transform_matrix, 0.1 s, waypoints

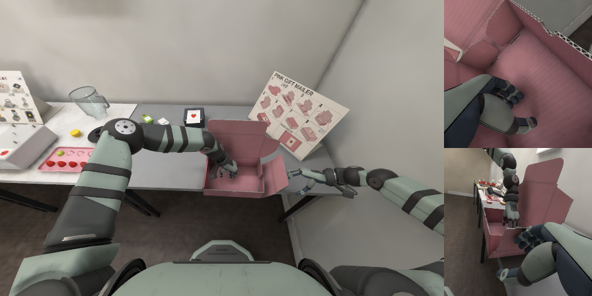R 364 -278 901, -32 61 -73, 68 68 27, 50, tips 13 9 105, 18 71 105, 3 72 105, -10 73 102. L 453 -22 820, -3 25 -97, -11 96 25, 35, tips 13 -16 105, 17 -62 105, 3 -64 105, -11 -64 103. Base. Head 0 52. Camera 126 -2 1453, 61 0 -79, 0 -100 0
right matrix: -0.657 0.685 -0.316 0.364 0.413 0.677 0.609 -0.278 0.631 0.270 -0.728 0.901; gripper: 0.050; thumb: 0.013 0.009 0.105; index: 0.018 0.071 0.105; middle: 0.003 0.072 0.105; ring: -0.010 0.073 0.102
left matrix: -0.993 -0.115 -0.032 0.453 -0.119 0.961 0.249 -0.022 0.002 0.251 -0.968 0.820; gripper: 0.035; thumb: 0.013 -0.016 0.105; index: 0.017 -0.062 0.105; middle: 0.003 -0.064 0.105; ring: -0.011 -0.064 0.103
base: 0.000 0.000 0.000
head: 0.000 0.908

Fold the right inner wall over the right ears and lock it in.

right matrix: -0.715 0.629 -0.304 0.373 0.404 0.727 0.555 -0.265 0.570 0.274 -0.774 0.911; gripper: 0.063; thumb: 0.013 0.004 0.105; index: 0.019 0.080 0.105; middle: 0.003 0.074 0.105; ring: -0.010 0.075 0.102
left matrix: -0.993 -0.116 -0.034 0.453 -0.121 0.958 0.261 -0.020 0.003 0.263 -0.965 0.815; gripper: 0.043; thumb: 0.012 -0.016 0.105; index: 0.017 -0.075 0.105; middle: 0.003 -0.067 0.106
head: 0.011 0.906
